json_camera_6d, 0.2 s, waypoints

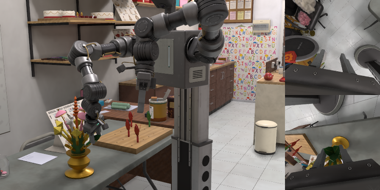R -232 212 1667, 1 77 64, -48 56 -67, 42. L -7 49 1178, -10 99 -13, -4 12 99, 51. Base. Camera 769, -2 -98 -19
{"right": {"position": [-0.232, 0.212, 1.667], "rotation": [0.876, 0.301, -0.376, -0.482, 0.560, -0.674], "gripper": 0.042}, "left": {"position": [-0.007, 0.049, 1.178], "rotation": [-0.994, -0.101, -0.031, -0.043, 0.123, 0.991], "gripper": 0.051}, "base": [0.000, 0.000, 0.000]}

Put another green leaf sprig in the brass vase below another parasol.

{"right": {"position": [-0.235, 0.214, 1.672], "rotation": [0.876, 0.302, -0.375, -0.482, 0.560, -0.674], "gripper": 0.032}, "left": {"position": [-0.006, 0.049, 1.178], "rotation": [-0.994, -0.101, -0.031, -0.043, 0.123, 0.991], "gripper": 0.051}, "base": [0.000, 0.000, 0.000]}
